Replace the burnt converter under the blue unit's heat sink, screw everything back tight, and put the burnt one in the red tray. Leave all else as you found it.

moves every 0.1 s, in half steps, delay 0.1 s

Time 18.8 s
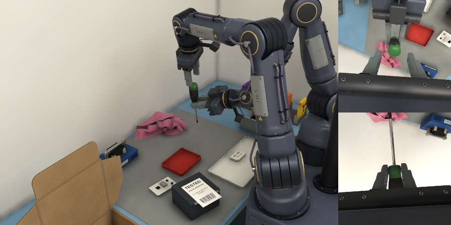C531 R514675562422535551455526414026e595585537 L513648554508596525456526414052e552583475

B507508502
B507508502
B507508502
B507508502
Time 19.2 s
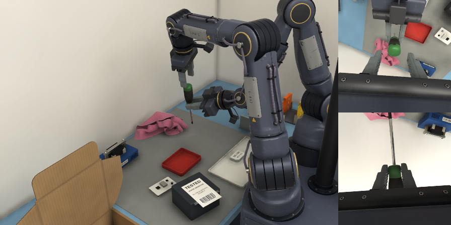C531 R509675561421535551456526414026e590585536 L508647552508596525456526414052e548583473

B507508502
B507508502
B506507501
B506506501
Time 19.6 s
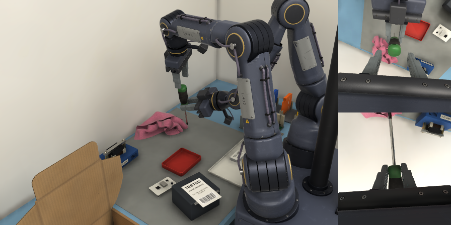C531 R504675559421535550456526414026e585585535 L503648551508596525457526414052e544583472

B505506501
B505506502
B504505501
B504504501
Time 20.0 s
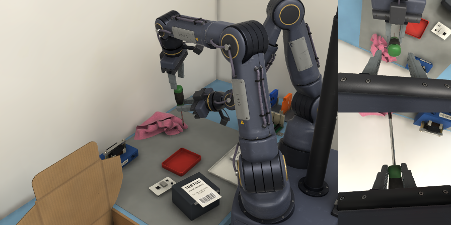C531 R501675558421535550457526414026e582585535 L500647550508596525457526414052e541583471

B503503501
B503503501
hold
hold
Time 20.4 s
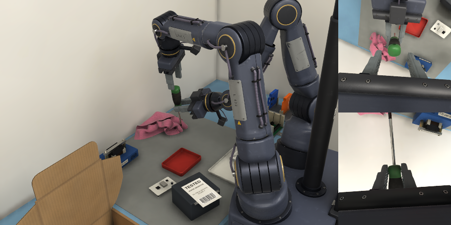C531 R499675558421535550457526413026e580585534 L498648550508596525457526414052e539583471

hold
B500501500
B501501500
B502501500
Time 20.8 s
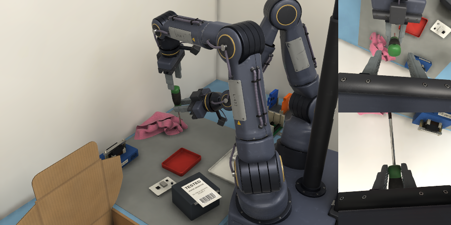C531 R499675558421535550457526413026e580585534 L498647549508596525457526414052e539583471

B502502501
B502503501
B502503501
B503503500
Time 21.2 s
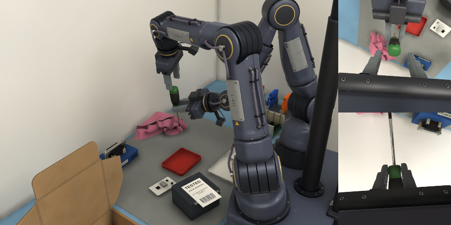C531 R497675557421535550457526413026e579585534 L497647549508596525457526413052e537583471

B503503501
B503504501
B503504501
B504504501
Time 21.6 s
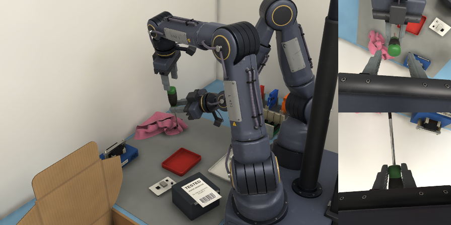C531 R495675557420535550457526413026e577585534 L495648548508596525458526413052e536583470

B504504501
B504504501
B503504501
B503503501
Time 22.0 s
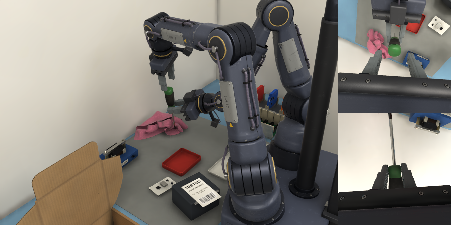C531 R492675556420535549458526413026e574585533 L492648548508596525458526413052e533583469

B503503500
B503503500
B502503501
B502502501
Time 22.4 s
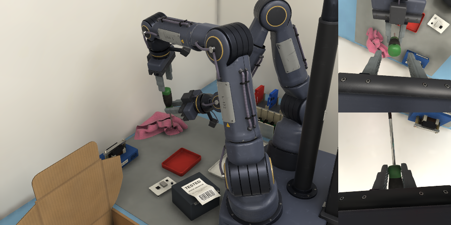C531 R490675555420535549458526413026e572585533 L490648547508596525458526413052e532583469

B502502501
hold
hold
hold
